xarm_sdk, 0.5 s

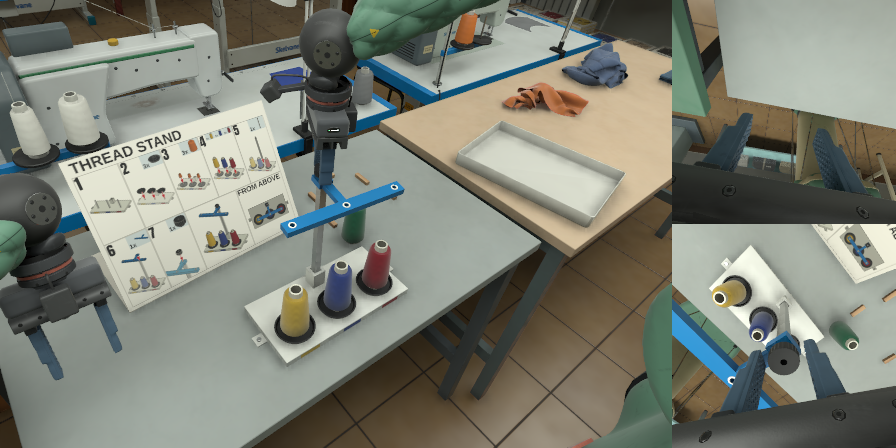R 664 -79 302, 0 0 -100, 90 -43 0, 41. L 608 339 182, -43 0 -90, 0 -100 0, 63. Base. Camera 164 304 745, 57 -48 -67, -59 -80 8
right.set_servo_cartesian([664.3, -79.3, 302.1, -179.8, 0.1, 64.7])
right.set_gripper_position(316)
left.set_servo_cartesian([607.7, 339.0, 182.2, 179.7, 25.7, -0.4])
left.set_gripper_position(485)
base.move(0.0, 0.0, 0.0)

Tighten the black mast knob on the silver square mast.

right.set_servo_cartesian([664.2, -79.5, 303.2, -179.8, 0.3, 99.6])
left.set_servo_cartesian([607.5, 338.8, 182.4, 179.7, 25.7, -0.4])
